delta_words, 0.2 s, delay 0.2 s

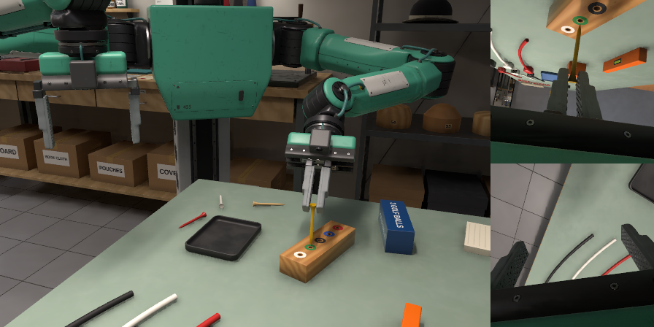R -224 164 612, 0 100 0, 97 0 26, 110. L 108 270 612, -20 62 -76, 96 0 -26, 10. Camera 377, 0 32 95, 100 0 0

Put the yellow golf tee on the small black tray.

R right 0 tipaway 0 L left 13 up 19 away 3 tipaway 13 cw 2 tipright 6 close 10
